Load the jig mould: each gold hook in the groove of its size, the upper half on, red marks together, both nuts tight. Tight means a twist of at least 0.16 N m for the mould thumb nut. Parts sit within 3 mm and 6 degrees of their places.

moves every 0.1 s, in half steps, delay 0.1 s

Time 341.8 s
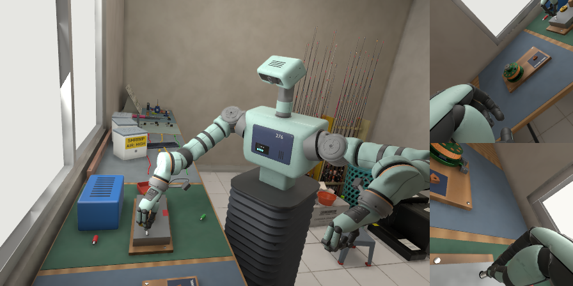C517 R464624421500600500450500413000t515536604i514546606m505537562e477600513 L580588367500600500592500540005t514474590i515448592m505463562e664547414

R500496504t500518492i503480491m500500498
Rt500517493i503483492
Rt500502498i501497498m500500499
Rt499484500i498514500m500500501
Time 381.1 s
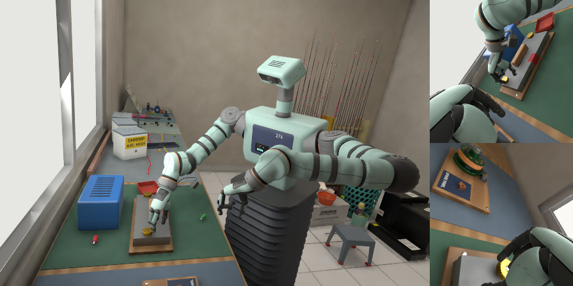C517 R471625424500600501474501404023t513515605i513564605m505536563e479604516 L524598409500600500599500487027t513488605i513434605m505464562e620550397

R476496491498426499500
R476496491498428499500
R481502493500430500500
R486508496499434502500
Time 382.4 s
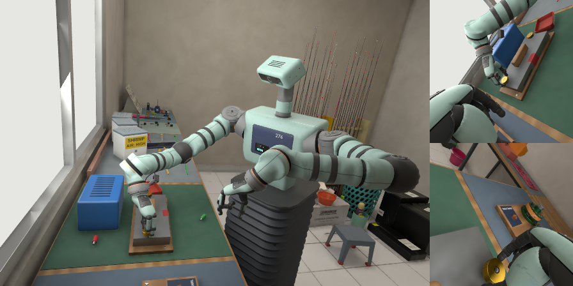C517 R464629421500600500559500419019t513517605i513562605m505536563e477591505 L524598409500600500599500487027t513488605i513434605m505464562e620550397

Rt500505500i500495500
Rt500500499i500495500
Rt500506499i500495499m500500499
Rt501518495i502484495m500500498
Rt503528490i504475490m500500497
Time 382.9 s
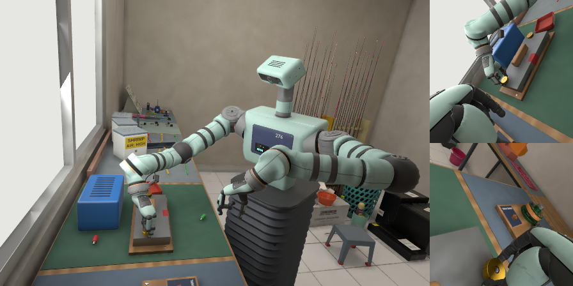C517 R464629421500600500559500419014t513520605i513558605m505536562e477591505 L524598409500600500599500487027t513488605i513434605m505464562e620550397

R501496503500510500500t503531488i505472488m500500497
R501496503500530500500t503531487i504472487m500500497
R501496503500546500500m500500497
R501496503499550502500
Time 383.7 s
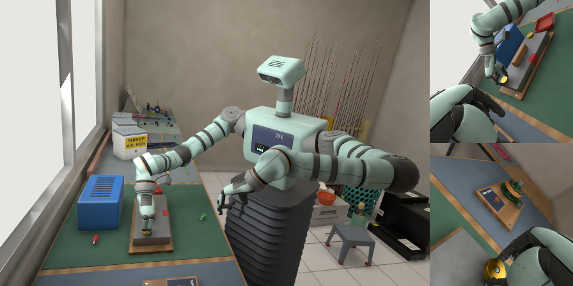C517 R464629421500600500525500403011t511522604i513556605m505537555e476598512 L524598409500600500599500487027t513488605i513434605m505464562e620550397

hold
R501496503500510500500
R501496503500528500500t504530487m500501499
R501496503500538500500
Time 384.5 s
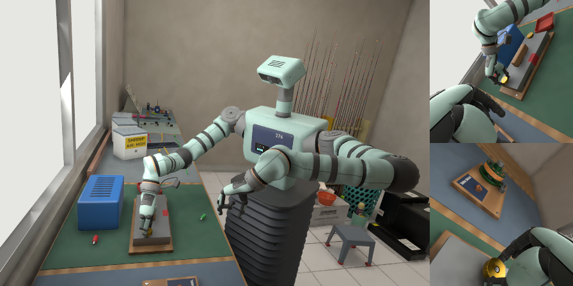C517 R464629421500600500492500400012t513522604i513556605m505538553e477601514 L524598409500600500599500487027t513488605i513434605m505464562e620550397

hold
R499496502500518500500
R499496502500538500500
R501496503499544502500
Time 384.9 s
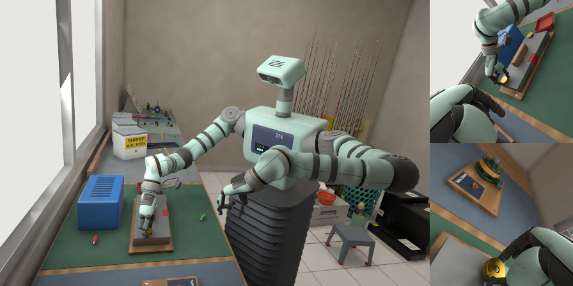C517 R464629421500600500483500402012t513522604i513556605m505538553e478602515 L524598409500600500599500487027t513488605i513434605m505464562e620550397

R501496503499540502500
R501496503500524500500
R499496502500508500500
hold
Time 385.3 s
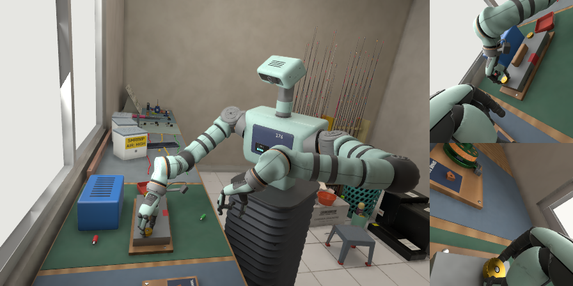C517 R464629421500600500460500408012t513522604i513556605m505538553e480604514 L524598409500600500599500487027t513488605i513434605m505464562e620550397

hold
R501496503500518500500
R501496503500536500500
R501496503500542500500
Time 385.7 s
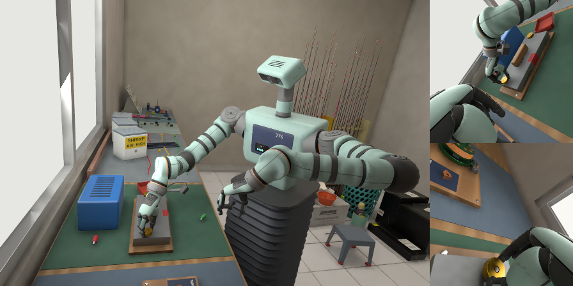C517 R464629421500600500451500413012t513522604i513556605m505538553e482605513 L524598409500600500599500487027t513488605i513434605m505464562e620550397

R501496503500540500500
R501496503500526500500
hold
hold
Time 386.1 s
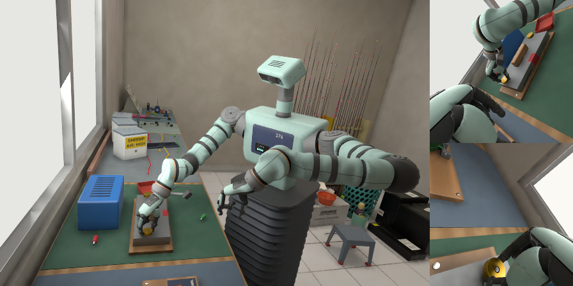C517 R464629421500600500432500427012t513522604i512556605m505538553e485606510 L524598409500600500599500487027t513488605i513434605m505464562e620550397

R499496502499518502500
R499496502500536500500
R501496503500542500500e512490475
R501496503500540500500e499480478
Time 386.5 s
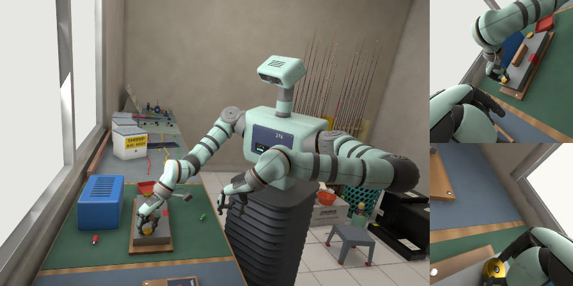C517 R464629421500600500420500440012t513522604i512556605m505538553e488605507 L524598409500600500599500487027t513488605i513434605m505464562e620550397

R501496503500524500500
hold
R501496503500502500500
hold
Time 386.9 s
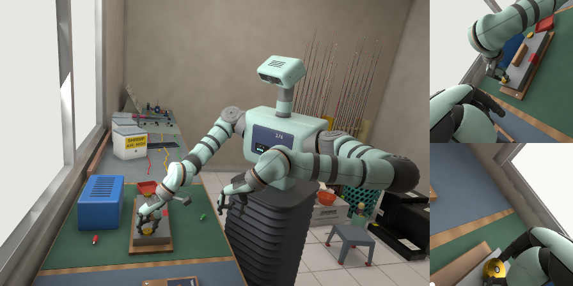C517 R464629421500600500412500452012t513522604i512556605m505538553e488604505 L524598409500600500599500487027t513488605i513434605m505464562e620550397

Rt503530488i505472487m500500499
R499496502500502500500
R501496503500518500500e494484489
R501496503500534500500
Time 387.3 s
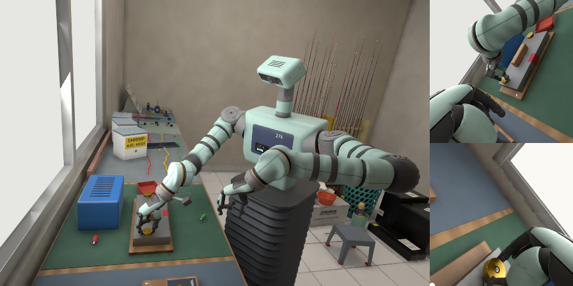C517 R464629421500600500411500455012t512522604i514556605m505538552e488603504 L524598409500600500599500487027t513488605i513434605m505464562e620550397

R499496502500542500500
R501496503500540500500
R501496503499524502500
hold
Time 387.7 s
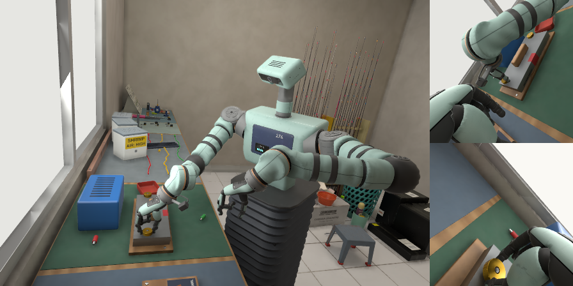C517 R464629421500600500402500482012t510522604i514556605m505538552e493601499 L524598409500600500599500487027t513488605i513434605m505464562e620550397

Rt507530488i503473488
R500496504500500500500
Rt508531487
R501496503500504500500
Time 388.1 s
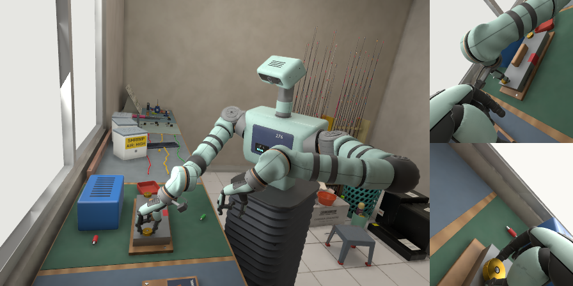C517 R464629421500600500401500483012t510522604i515556605m505538552e493601499 L524598409500600500599500487027t513488605i513434605m505464562e620550397

R501496503500524500500
R499496502500540500500e522474466
R501496503500530500500
hold
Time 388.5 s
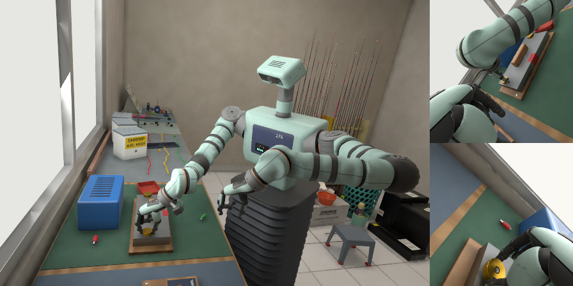C517 R464629421500600500400500504012t511522604i515556605m505538552e497598494 L524598409500600500599500487027t513488605i513434605m505464562e620550397

Rt508530487
hold
R499496502500504500500
R499496502500524500500
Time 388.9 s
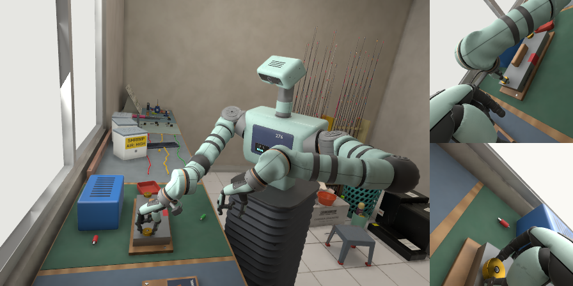C517 R464629421500600500400500506012t512522604i515556605m505538552e497598494 L524598409500600500599500487027t513488605i513434605m505464562e620550397

R499496502500540500500
R500496500499530502500
hold
Rt508531487i503473488
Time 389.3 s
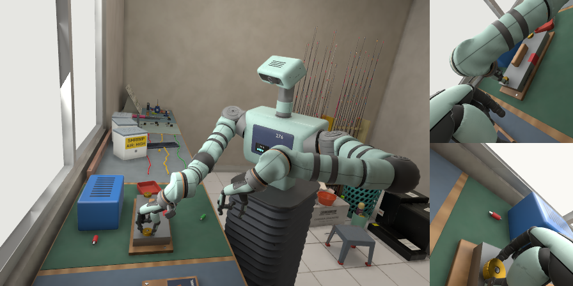C517 R464629421500600500403500525012t512522604i515556605m505538552e500593489 L524598409500600500599500487027t513488605i513434605m505464562e620550397

hold
R500496504
hold
hold
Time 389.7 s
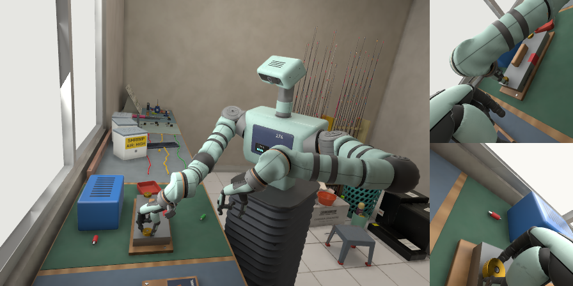C517 R464629421500600500403500525012t515522604i512556605m505538552e501594489 L524598409500600500599500487027t513488605i513434605m505464562e620550397

hold
Rt504527490i504477491
Rt501512497i501490497
Rt500499500i500501500
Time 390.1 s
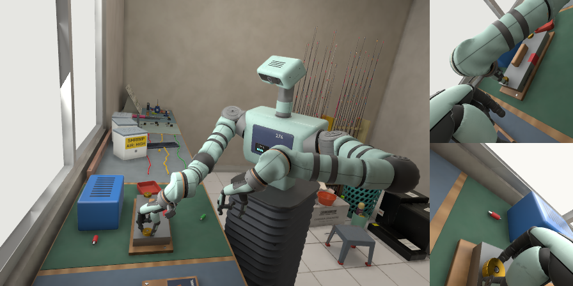C517 R464629421500600500403500525013t515521605i512556605m505538552e501594489 L524598409500600500599500487027t513488605i513434605m505464562e620550397

Rt500499500i500501500
Rt500499500i500501500
Rt500498500i500501500
Rt500496500i500504500m500500501
R501498503t499493500i500507500m500499505
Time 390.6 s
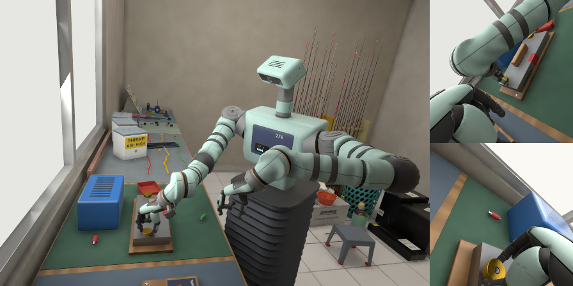C517 R464629421500600500403500525018t515518605i512559605m505538552e501594489 L524598409500600500599500487027t513488605i513434605m505464562e620550397

Rt499496500i501505500m500498506
Rt499498500i501502500m500499506
Rm500500505
R500496504t499500500m500501504
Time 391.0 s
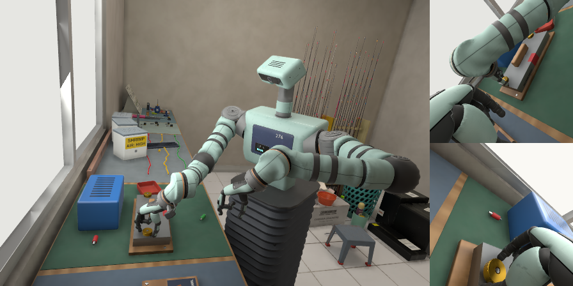C517 R464629421500600500403500525023t514514605i513564605m505536560e501594489 L524598409500600500599500487027t513488605i513434605m505464562e620550397

hold
hold
R500496504500478500500
R501494503501454498500
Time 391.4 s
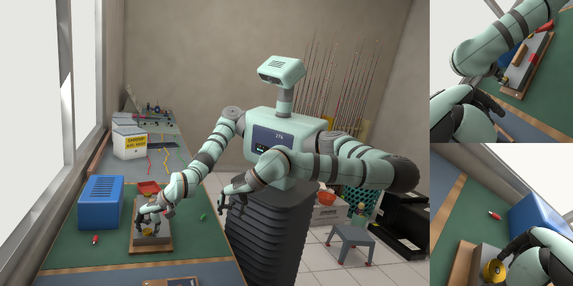C517 R464629421500600500402500518024t513514605i513564605m505537562e500595491 L524598409500600500599500487027t513488605i513434605m505464562e620550397

R500494504500440500500
R500496504500432500500
R500498504500430500500e442516553
R501498503499430497500
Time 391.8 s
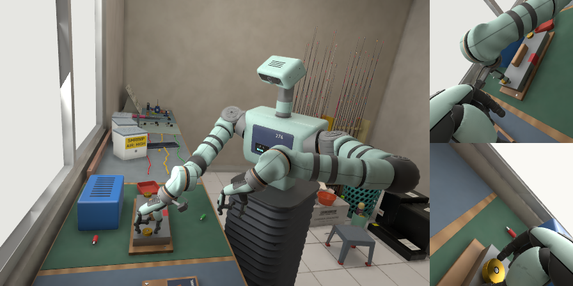C517 R464629421499600501405499470024t513514605i513564605m505537562e490602501 L524598409500600500599500487027t513488605i513434605m505464562e620550397

R501496503499430497500
R499496502501430498500
R499496502500430500500
R498496504499430497500
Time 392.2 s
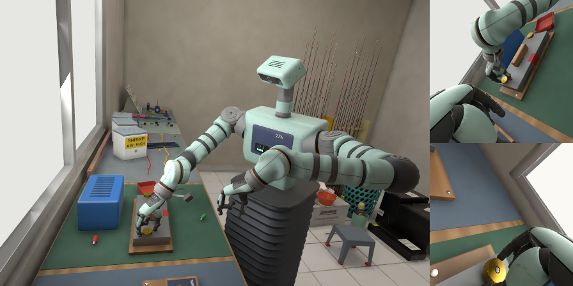C517 R464629421499600501434500425024t513514605i513564605m505537562e480602511 L524598409500600500599500487027t513488605i513434605m505464562e620550397

R498496504499430497500
R499496502499430497500
R499496502499430497500
R499494502499430497500
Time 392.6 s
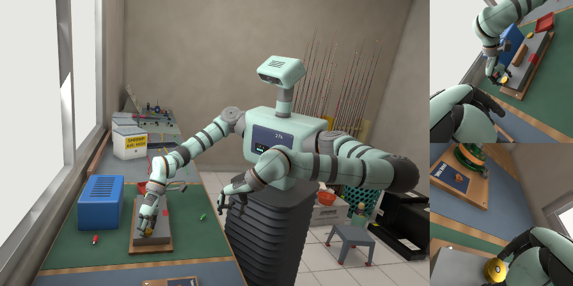C517 R464629421499600501482501402024t513514605i513564605m505537562e474598516 L524598409500600500599500487027t513488605i513434605m505464562e620550397

R499494502498430499500
R499494502500430500500
R501496503500432500500
R502496501500434500500
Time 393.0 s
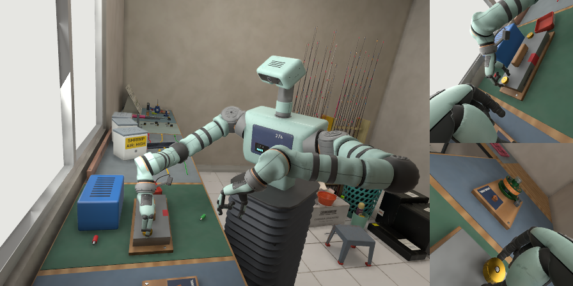C517 R464629421500600500534501406024t513514605i513564605m505537562e473593512 L524598409500600500599500487027t513488605i513434605m505464562e620550397

R502494501500448500500
R503494503500466500500
R503496503500482500500
hold
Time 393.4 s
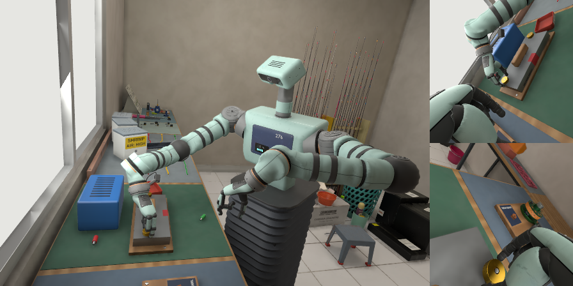C517 R464628421500600500559500420024t513514605i513564605m505537562e474589506 L524598409500600500599500487027t513488605i513434605m505464562e620550397

hold
Rt500503500i500498500
Rt500506500i500496500
Ri500496500
Rt500505500i500496500
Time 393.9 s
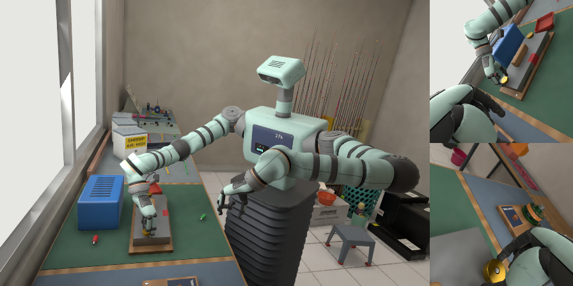C517 R464628421500600500560500420019t513517605i513562605m505537562e474589506 L524598409500600500599500487027t513488605i513434605m505464562e620550397

Rt500505500i500496500
Rt499500500i499496500
Rt500505498i500496499
Rt501516495i502486496m500500498
Rt502525491i504477492m500500497
Rt502526491i504475491
